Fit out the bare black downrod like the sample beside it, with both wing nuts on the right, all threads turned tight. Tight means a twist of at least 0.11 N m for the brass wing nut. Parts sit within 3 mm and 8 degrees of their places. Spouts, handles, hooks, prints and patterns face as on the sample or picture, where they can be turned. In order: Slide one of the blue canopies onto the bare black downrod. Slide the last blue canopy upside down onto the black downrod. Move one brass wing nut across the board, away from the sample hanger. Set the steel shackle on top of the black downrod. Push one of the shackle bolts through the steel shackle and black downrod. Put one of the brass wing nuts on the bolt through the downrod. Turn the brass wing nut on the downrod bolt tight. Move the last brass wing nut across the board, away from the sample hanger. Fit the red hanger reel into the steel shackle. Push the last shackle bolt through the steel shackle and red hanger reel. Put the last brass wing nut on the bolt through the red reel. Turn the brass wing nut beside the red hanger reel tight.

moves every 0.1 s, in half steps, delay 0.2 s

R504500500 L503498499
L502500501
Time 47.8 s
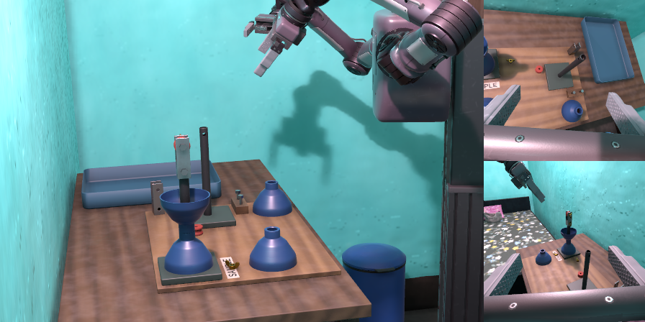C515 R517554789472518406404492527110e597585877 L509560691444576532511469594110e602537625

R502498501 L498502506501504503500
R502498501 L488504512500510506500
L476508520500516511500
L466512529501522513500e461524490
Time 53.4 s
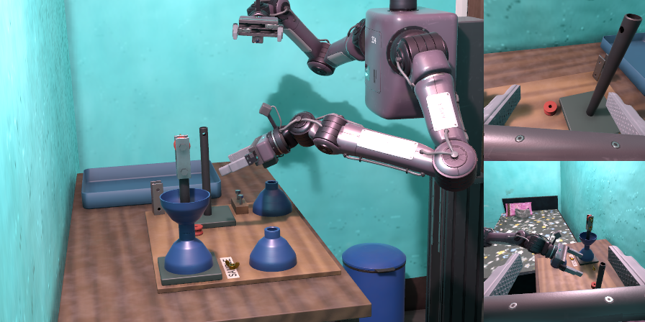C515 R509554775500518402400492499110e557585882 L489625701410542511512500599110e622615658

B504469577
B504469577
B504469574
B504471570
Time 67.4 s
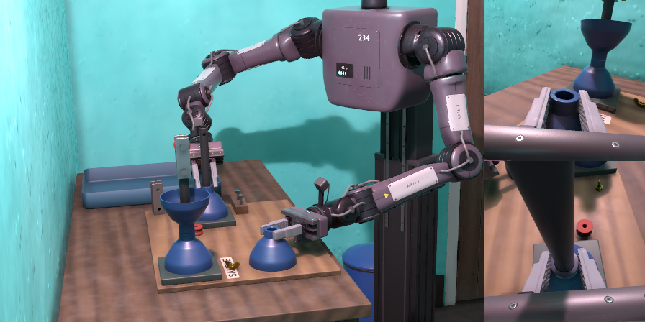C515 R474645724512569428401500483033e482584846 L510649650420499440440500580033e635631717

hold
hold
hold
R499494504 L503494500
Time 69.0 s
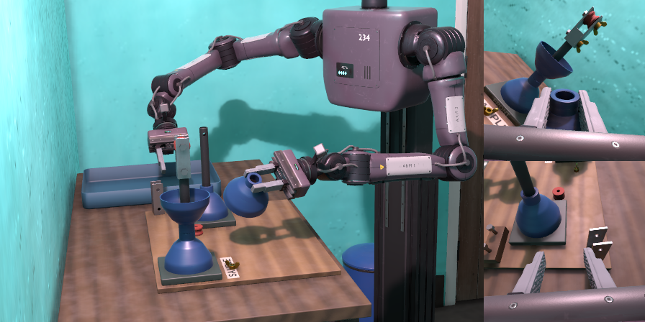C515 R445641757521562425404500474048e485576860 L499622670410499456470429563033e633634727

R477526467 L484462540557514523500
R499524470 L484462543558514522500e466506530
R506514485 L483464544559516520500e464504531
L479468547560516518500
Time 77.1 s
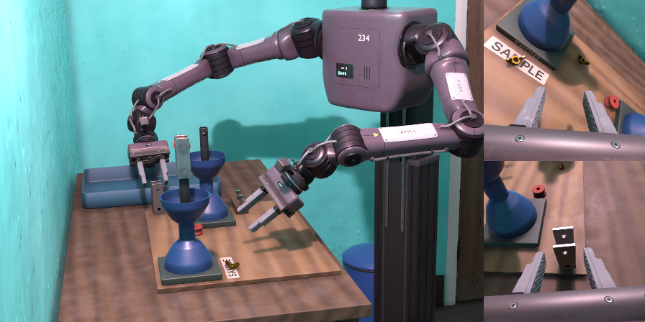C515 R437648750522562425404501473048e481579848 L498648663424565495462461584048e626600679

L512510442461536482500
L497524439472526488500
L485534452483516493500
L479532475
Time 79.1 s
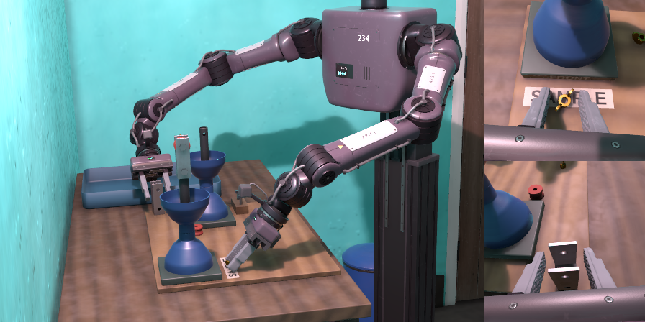C515 R440655741523561424404500471048e481583841 L488665645434575492489500599036e601594681

hold
L503498502500500500471
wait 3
L503498500
hold
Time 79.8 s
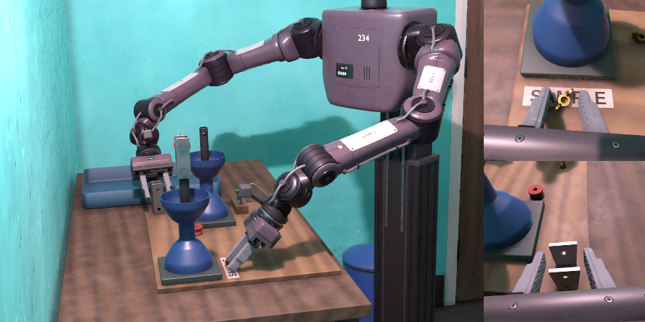C515 R440655740523561424404500471048e481583841 L488665645434575492489500599028e601594681

hold
hold
L503494502
L505476503
L507458507
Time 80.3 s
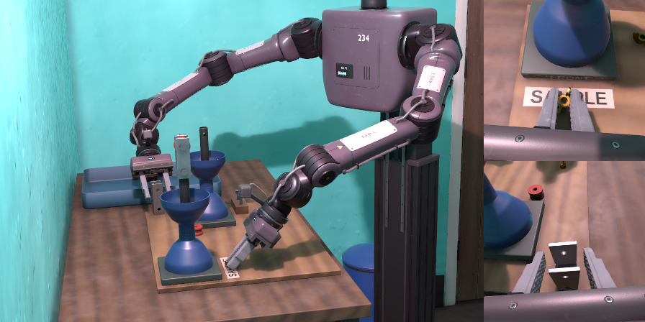C515 R440655740523561424404500471048e481583841 L488665645434575492489500599014e601594681

L516458529502502501500
L526470553502506501500
L536486577500512500500
L540492592498518499500
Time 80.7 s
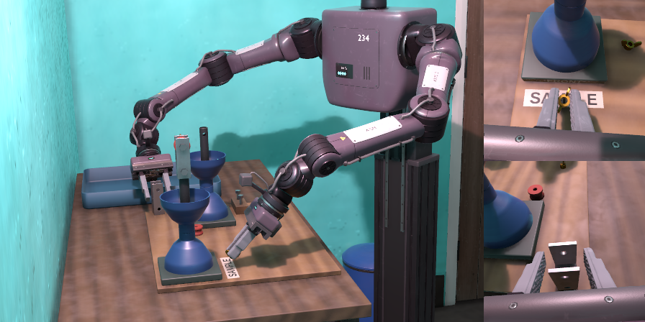C515 R440655740523561424404500471048e481583841 L490658649434575493490500599014e609594678

L544496597500520497500e544514500
L544496597501522498500
L543496599501522498500
L544498600501522498500
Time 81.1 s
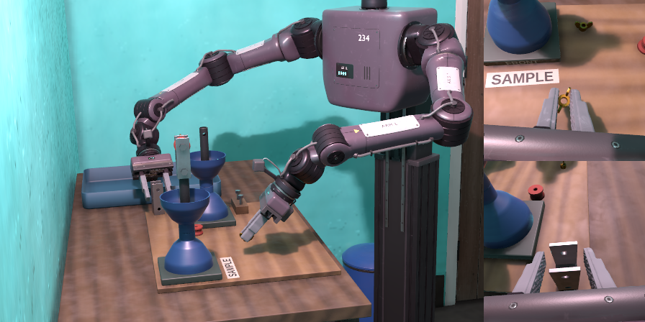C515 R440655741523561424404500471048e481583841 L499656670434575501503501600014e621596677

L544496597502524501500
L544496597502524501500
R503498500 L544496597502522501500
L544496597502522501500
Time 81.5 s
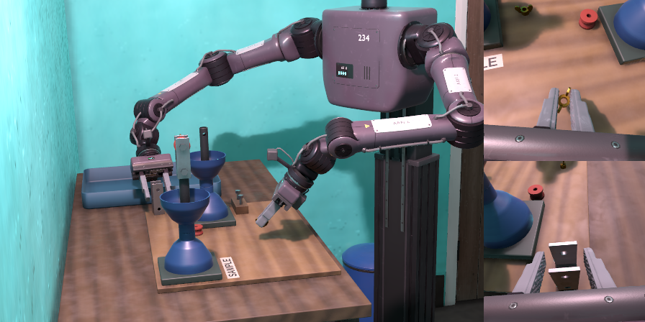C515 R440655741523561424404500471048e481583840 L508656692436575513520500598014e629597677

L545496598502524501500
L544496597500522503500
L539500587499516502500
L534506573500510500500
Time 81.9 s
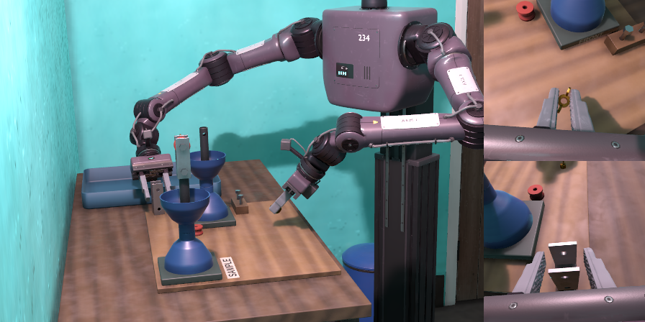C515 R440655740523561424404500471048e481583840 L518655714438575525537500593014e634598678

L522520548
L509528521
L505520506
L503506500
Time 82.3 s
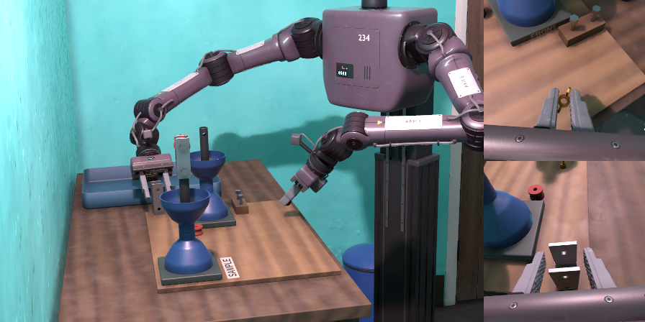C515 R440655741522561424404500471048e481583840 L524658727440575528543500590014e636601680

hold
hold
L503512500
L504526498
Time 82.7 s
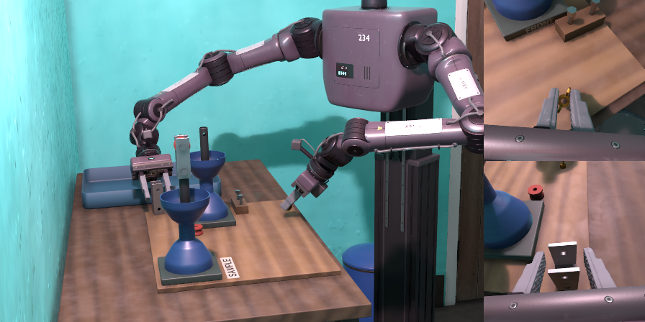C515 R440655740523561424404500471048e481583840 L524660727440575528543500590014e636601680

L504526498
L503516500
L502506501
hold
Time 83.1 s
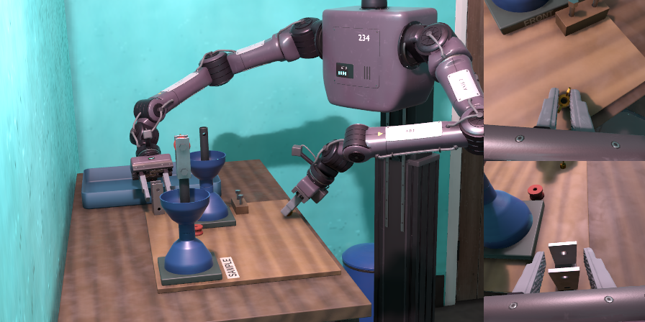C515 R440655740522561424404500471048e481583840 L524665727440575528543500590014e636602681

L503500500
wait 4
L503500500
hold
hold
R503498500500500500469 L503500500498500499534
hold
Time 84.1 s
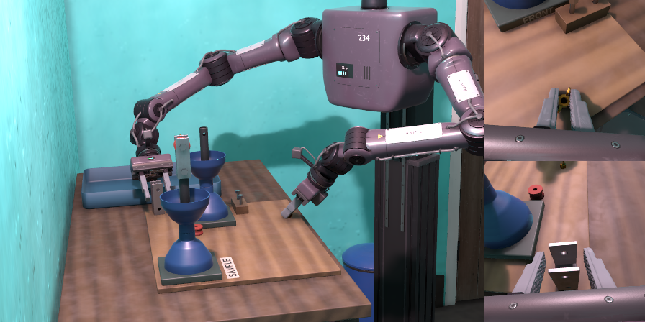C515 R440655740522561424404500471048e481583840 L524665727440575528543500590014e636602681

L503500500
hold
hold
hold
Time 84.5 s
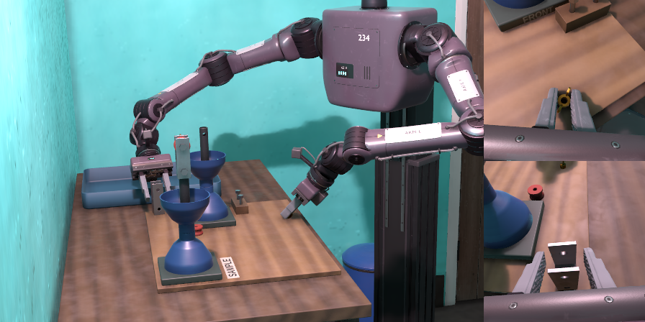C515 R440655740523561424404500471035e481583840 L524666727440575528543501590031e636602681

hold
hold
R503484502 L510488497
R503460502 L523472492
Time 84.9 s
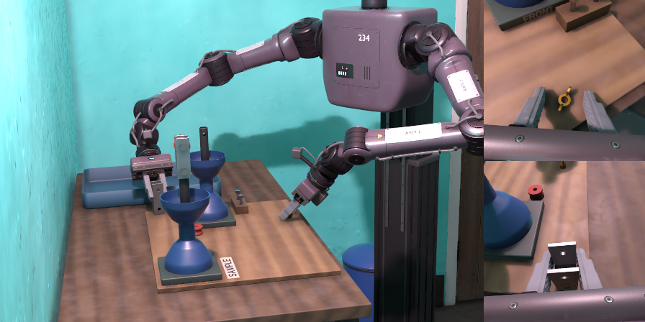C515 R440655740523561424404500471028e481583840 L524666727440575528543500590048e636602681

R501434506 L536456484
R500414514 L548444480
R497404525 L547444479
R494404533 L536456484
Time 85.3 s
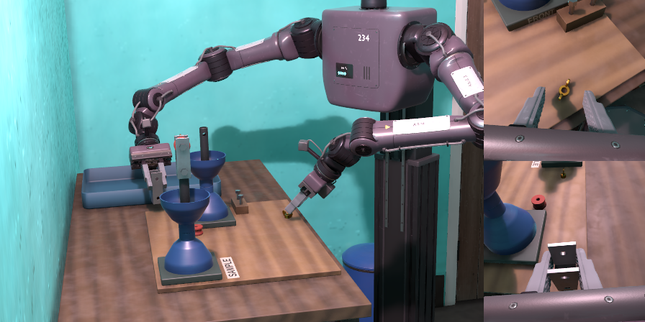C515 R440643742522561424404500471028e480578845 L531657724440575528543501591048e644596679

R494418530 L521474491
R494440523 L510490497
R498464513
hold
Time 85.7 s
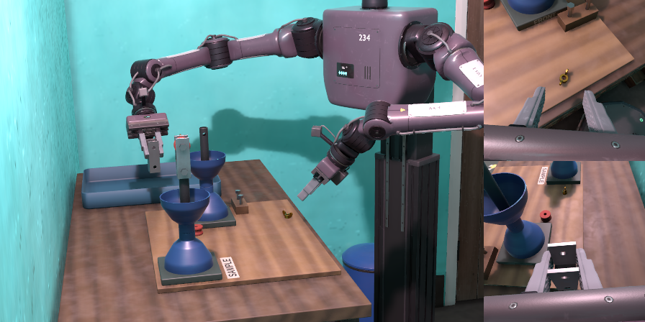C515 R438625748522561424404500471028e481571851 L536650722440575528543500590048e649591678

hold
hold
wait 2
B500503495
B501508485
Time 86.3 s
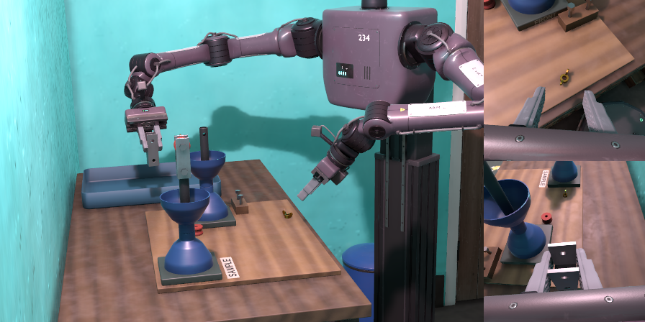C515 R438623749523561424404500471028e481571851 L536650721440575528543500590048e649591678

B502514473
B503519463
B504524455
B504528447
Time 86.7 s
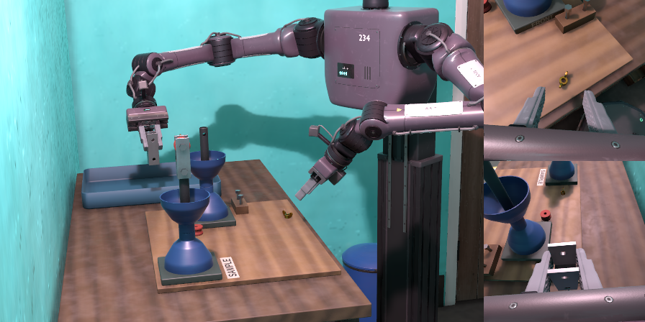C515 R437624755518561423403500477028e488571856 L534650722442575531548501588048e643591670

B505531439
B506534433
B507536429
R503498499 B507538426
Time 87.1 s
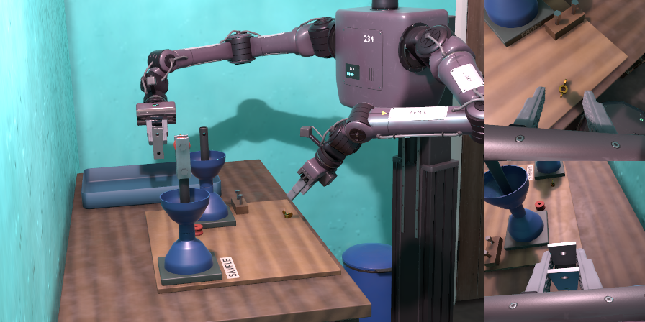C515 R440623773504561421400500494028e509571864 L529650724448575541563501578048e626591652

B507539423
B507539424
B507538426
B507537428
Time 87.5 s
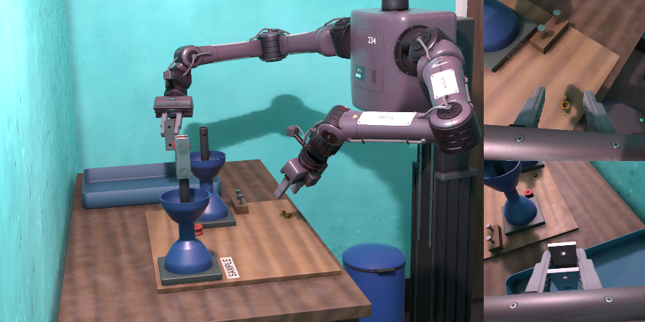C515 R447623797486561422402500518028e536571868 L523650727459575552579500561048e600591636

B507535432
B506532438
B504528446
B503523454
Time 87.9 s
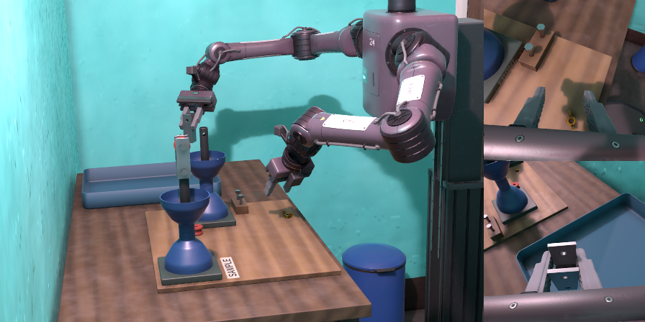C515 R459623816469561427408500539028e560571867 L517650732472575560591500542048e573591626

B503519463
B502514473
B501508483
hold
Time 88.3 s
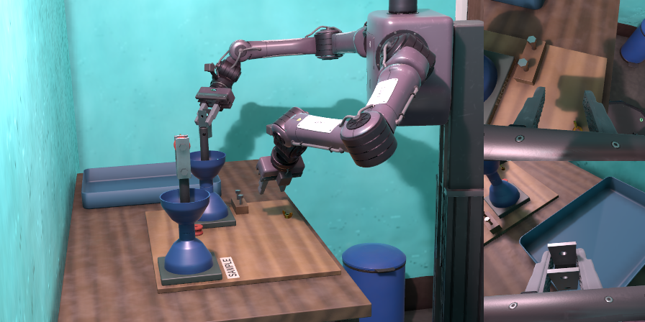C515 R468623826460561432414500551028e574571864 L515650735480575563595501530048e558591623

hold
hold
hold
hold
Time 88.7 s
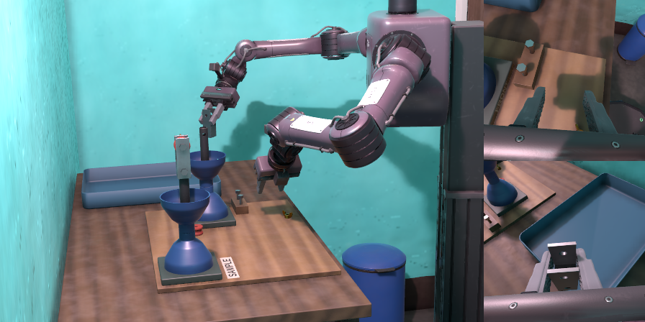C515 R470623828458561433415500552028e575571864 L515650736481575563596500528048e557591623

hold
R502490473 L492496500500484500479
R502480448500496500500 L484494504499468502500
R505470425502490500500 L481494504499454504500
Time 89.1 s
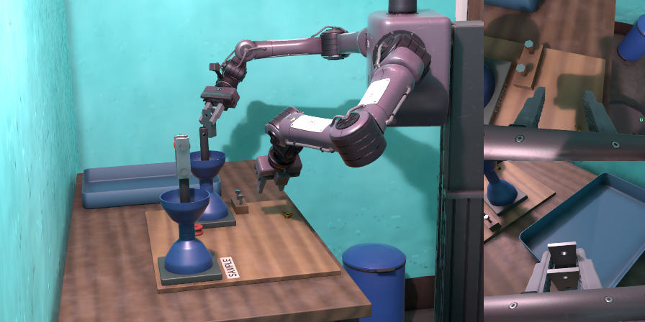C515 R470623827458561433415500553028e575571864 L514650736480575563595501530048e557591623

R505464406502486500500 L478494503501444504500
R507462396502482500500 L476492502506438507500
R507462396502478500500 L476492502508438508500
R507464404502478500500 L482492502509446510500
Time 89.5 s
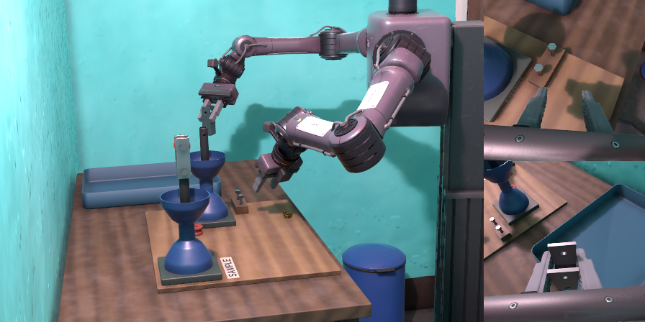C515 R470617810464562430411500545028e571571862 L509649738456574551578503563029e557597626

R506468410502480500500 L484492502509452510500e477510524
R507466408502478500500 L485492499509460510500e452488525
R507464404502478500500 L484492500508468508500e443482530
R505462398500478500500 L489494498505480505500e458486524
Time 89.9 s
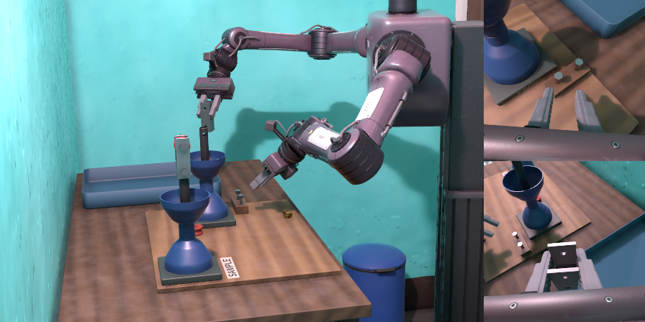C515 R471609788477564426405499530028e560569856 L505647738434568533546501589027e552600632

R507460396500476500500 L498496499503492503500e482494512
R509462397500476500500
R511462395498476500500
R509460397498476500500
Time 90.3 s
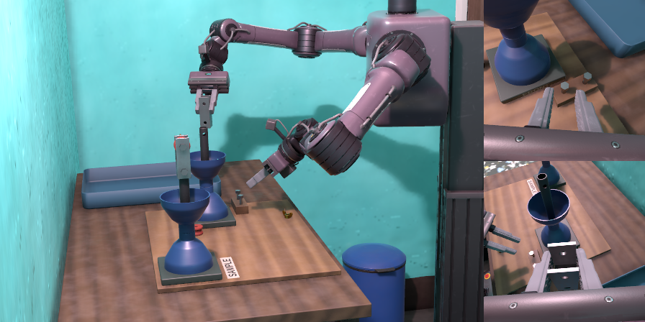C515 R472601766491564424401500512028e547565845 L502647738429565527535500594027e546597635

R507460398498478500500
R508462400498478500500
R508462400496480501500e462458416
R507468408496484501500e472460422
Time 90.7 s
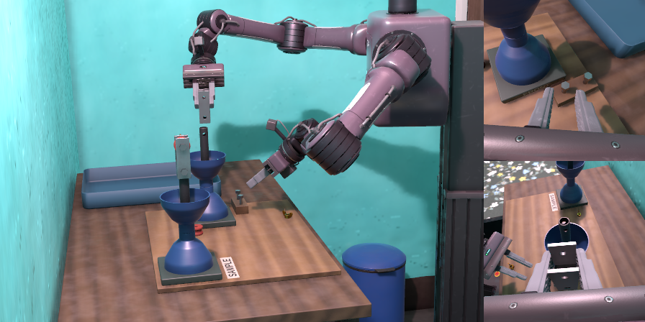C515 R473593743505563423400500494028e536558829 L502647738428564527535500594027e546597635

R505478423498490500500
R504496448
R504520474
R503522495
